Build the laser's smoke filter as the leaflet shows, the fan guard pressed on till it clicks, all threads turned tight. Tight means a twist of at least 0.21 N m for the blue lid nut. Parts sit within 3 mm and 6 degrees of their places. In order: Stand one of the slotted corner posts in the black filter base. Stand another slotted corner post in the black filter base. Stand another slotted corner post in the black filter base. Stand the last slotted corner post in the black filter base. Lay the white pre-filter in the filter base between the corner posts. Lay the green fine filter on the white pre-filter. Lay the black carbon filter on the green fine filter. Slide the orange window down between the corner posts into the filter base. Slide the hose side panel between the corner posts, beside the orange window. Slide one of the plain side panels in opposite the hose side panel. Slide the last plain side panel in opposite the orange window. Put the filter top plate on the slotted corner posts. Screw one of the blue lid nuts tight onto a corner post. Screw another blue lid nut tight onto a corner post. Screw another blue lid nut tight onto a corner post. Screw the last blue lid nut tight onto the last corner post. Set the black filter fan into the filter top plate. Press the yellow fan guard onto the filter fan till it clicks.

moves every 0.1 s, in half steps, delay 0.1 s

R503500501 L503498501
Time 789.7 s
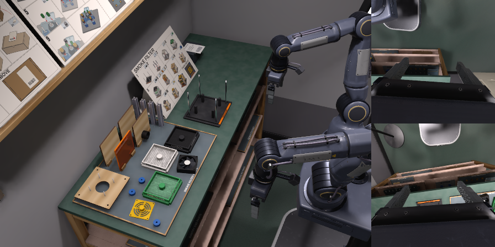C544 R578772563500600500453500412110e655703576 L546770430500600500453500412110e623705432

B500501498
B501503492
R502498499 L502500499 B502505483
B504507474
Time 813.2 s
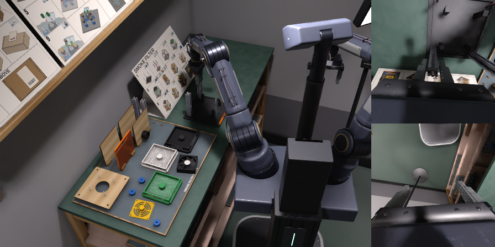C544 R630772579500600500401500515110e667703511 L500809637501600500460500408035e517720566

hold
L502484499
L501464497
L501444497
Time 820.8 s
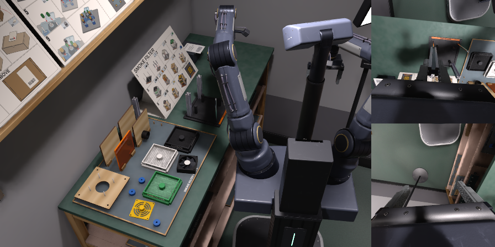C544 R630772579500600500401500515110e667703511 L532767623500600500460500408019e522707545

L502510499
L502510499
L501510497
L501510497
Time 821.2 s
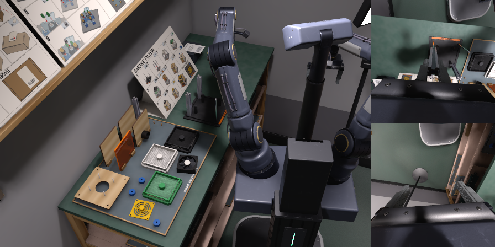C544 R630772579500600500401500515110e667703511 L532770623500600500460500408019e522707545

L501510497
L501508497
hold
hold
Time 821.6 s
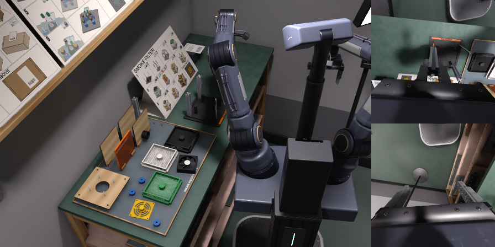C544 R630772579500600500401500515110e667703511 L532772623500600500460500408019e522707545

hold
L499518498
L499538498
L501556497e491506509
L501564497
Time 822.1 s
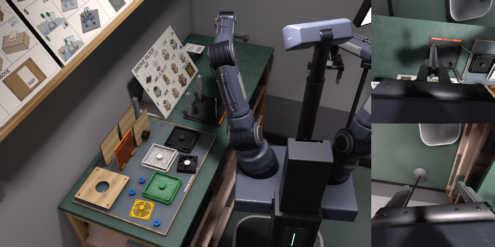C544 R630772579500600500401500515110e667703511 L532777623500600500460500408019e522708546

L501566497
L501566497
L501566497
L501566497
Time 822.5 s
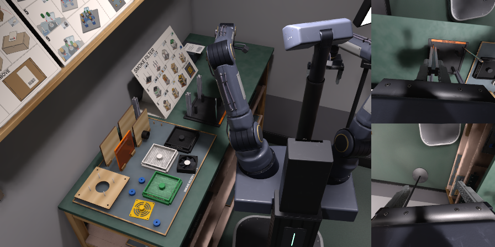C544 R630772579500600500401500515110e667703511 L532792623500600500460500408019e521709549

L501564497
L501560497
L501546497
L501530497
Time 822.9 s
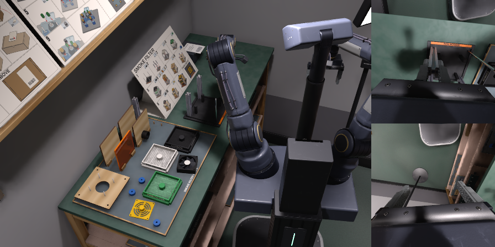C544 R630772579500600500401500515110e667703511 L532805623500600500460500408019e522711554

L501514497
L501504497
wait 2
L501498497500500500516
hold
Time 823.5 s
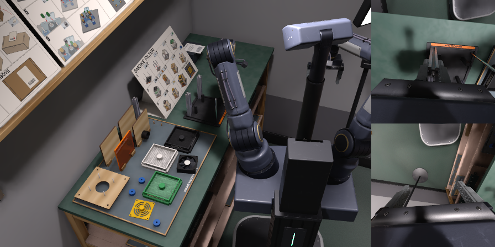C544 R630772579500600500401500515110e667703511 L532808623500600500460500408019e522711555

hold
hold
hold
hold
L500488500
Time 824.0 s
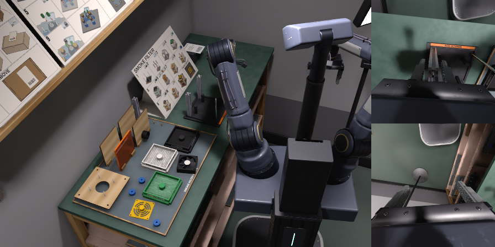C544 R630772579500600500401500515110e667703511 L532808623500600500460500408035e522711555

L500466500
L501446497
L501434497
L491430496
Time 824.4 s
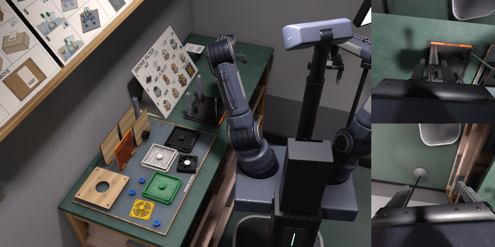C544 R630772579500600500401500515110e667703511 L532799623500600500460500408035e521710551

L471430493
L442448485
L414476480
L395496477
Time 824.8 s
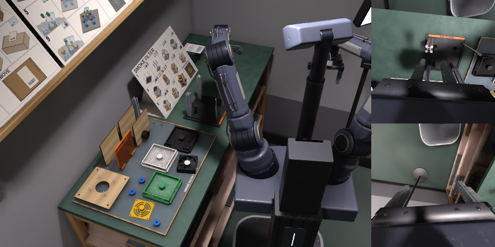C544 R631772579500600500401500515110e667703511 L521789621500600500460500408035e519708545

L389502475
L389500475
L390500472
L394502475
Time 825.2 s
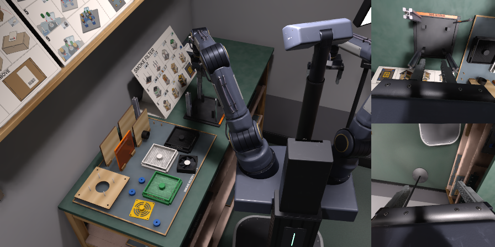C544 R630772579500600500401500515110e667703511 L498789616500600500460500408035e514709543

L391502474
L394502475
L389500475
L391500474500500500500
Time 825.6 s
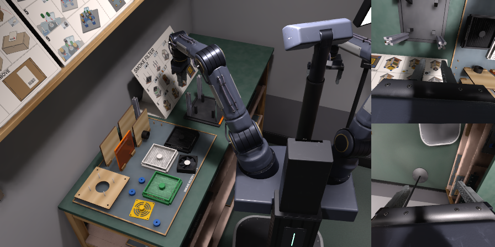C544 R630772579500600500401500515110e667703511 L475790612500600500460500408035e510711545

L391502474
L392502476
L394500475
L391500474
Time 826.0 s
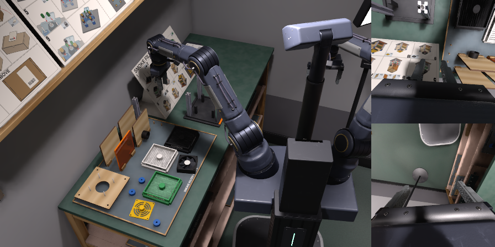C544 R630772579500600500401500515110e667703511 L452790607501600500460500408035e503717550

L391500474
L396502476
L399502477
L422510481
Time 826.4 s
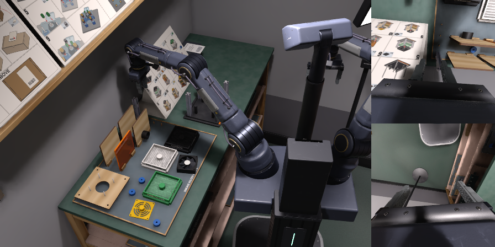C544 R630772579500600500401500515110e667703511 L429791603501600500460500408035e491730556

L455524488
L486526496
L499514498
L501502497
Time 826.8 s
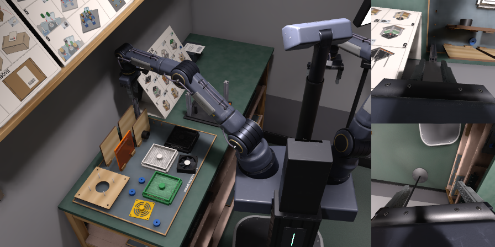C544 R630772579500600500401500515110e668703511 L423795602500600500460500409035e487735557

hold
hold
L501514497
L501532497
L503550496
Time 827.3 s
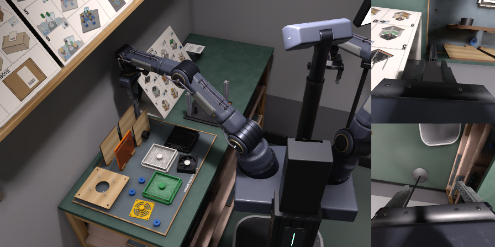C544 R630772579500600500401500515110e667703511 L423798602500600500460500409035e487735557

L504554498
L502548499
L502538499
L501524497497498499464
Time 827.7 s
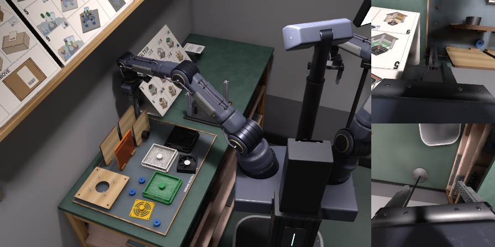C544 R630772579500600500401500515110e667703511 L423807602500600502459502409035e487736557

L501500497500500500500
L502498499500500500500
L502496499500500500510
L502498499497500499510
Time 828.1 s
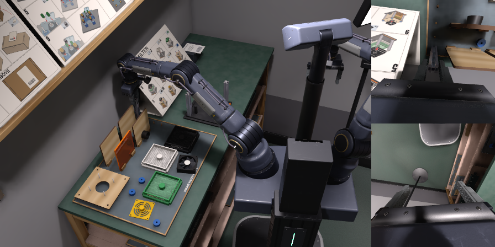C544 R630772579500600500401500515110e667703511 L422807602499600502459502409020e487736557

hold
hold
hold
hold
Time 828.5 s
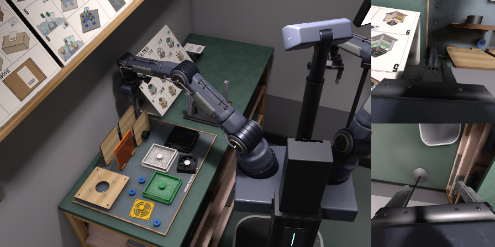C544 R630772579500600500401500515110e667703511 L423807602500600502459501409036e487736558

hold
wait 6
L501498497500500500464
hold
hold
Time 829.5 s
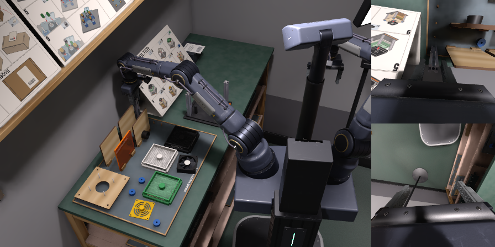C544 R630772579500600500401500515110e667703511 L423807602500600502459502409034e487736557

hold
hold
hold
hold
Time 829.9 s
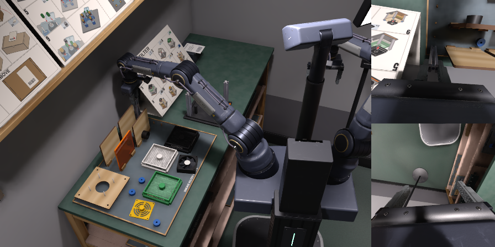C544 R630772579500600500401500515110e667703511 L422807602499600502459501409019e487736557

hold
L504492498
L504484498
L502476499
L502476499
L504476498
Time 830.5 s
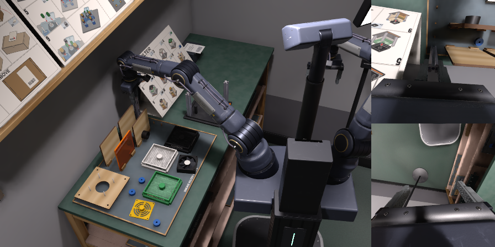C544 R630772579500600500401500515110e667703511 L423803602499600501459501409019e487735557

L505478497
L512474493
L521470489
L528468485
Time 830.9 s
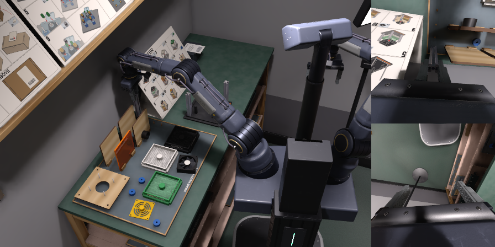C544 R630772579500600500401500515110e667703511 L425799601500600502459502409019e489732556

L533464485
L536460483
L544452481
L557434474
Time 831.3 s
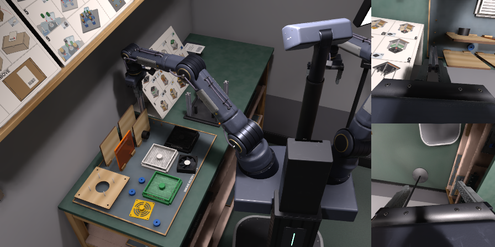C544 R630772579500600500401500515110e667703511 L432790598499600502459501409019e495723551

L566422471
L572414469
L576412468
L582416470
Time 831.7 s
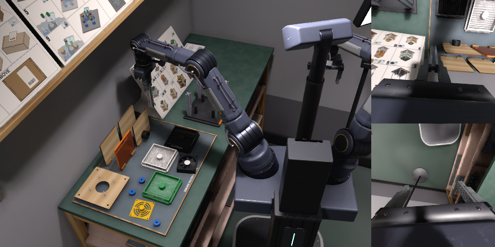C544 R630772579500600500401500515110e667703511 L446774592499600502459502409019e505711539

L589426475
L600440483
L606456491
L612474497497498499500
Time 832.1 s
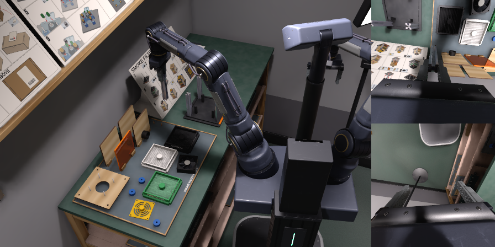C544 R630772579500600500401500515110e667703511 L466761588499600502459501409019e513705524

L615486502
L616494506
L617496508
L616496506
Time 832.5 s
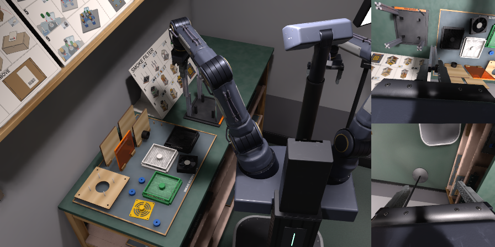C544 R630772579500600500401500515110e667703511 L490760589499600501460500408019e515704514

L616496506500500500500
L614498505
L603504506
L567520503
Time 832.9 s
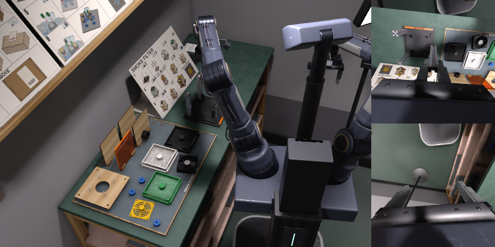C544 R630772579500600500401500515110e667703511 L513760590498600501460500408019e515704512

L532532501
L509524500
hold
L501498497500500500500
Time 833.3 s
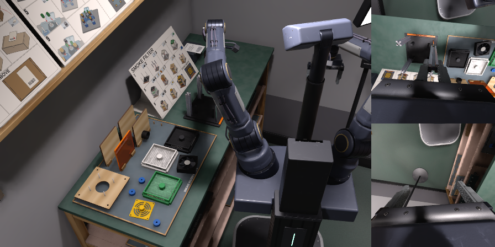C544 R630772579500600500401500515110e667703511 L518765591499600501460500408019e515704512

hold
L501500497
L499504498
L499508498
L501508497
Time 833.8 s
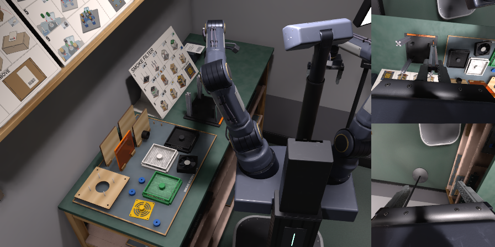C544 R630772579500600500401500515110e667703511 L518766591499600500460500408019e515704512

L501510497
L501510497
L501510497
L501510497
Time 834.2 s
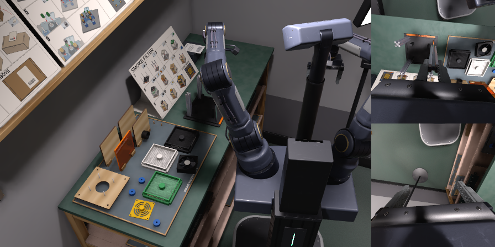C544 R630772579500600500401500515110e667703511 L518768591499600500460500408019e515704512

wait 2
L501498497
hold
L501500497
L501514497
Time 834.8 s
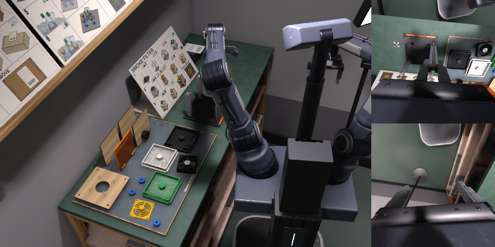C544 R630772579500600500401500515110e667703511 L518769591499600501460500408019e515704513

L501534497
L501552497
L501562497
L501566497
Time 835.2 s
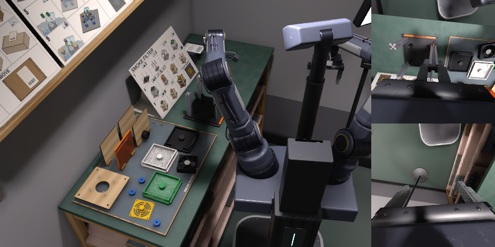C544 R630772579500600500401500515110e667703511 L518779591499600500460500408019e515704514

L501568497
L501568497
L501568497
L501564497
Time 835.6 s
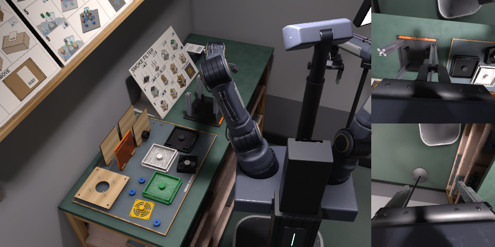C544 R630772579500600500401500515110e667703511 L518794591499600500460500408019e515704519

L501562497
L501548497
L501534497
L501516497
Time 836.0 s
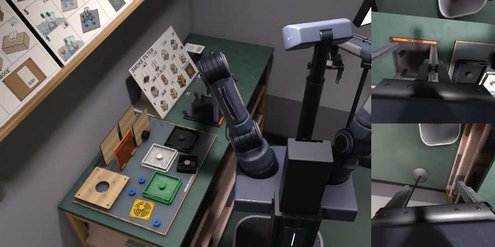C544 R630772579500600500401500515110e667703511 L518805591499600500460500408019e514705524

L501506497
hold
hold
L501500497500500500517
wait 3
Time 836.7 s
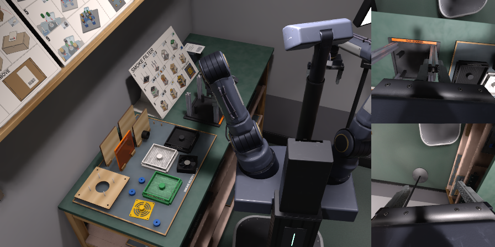C544 R630772579500600500401500515110e667703511 L518806591499600501460500408019e514705525

hold
hold
L499490498
L499470498
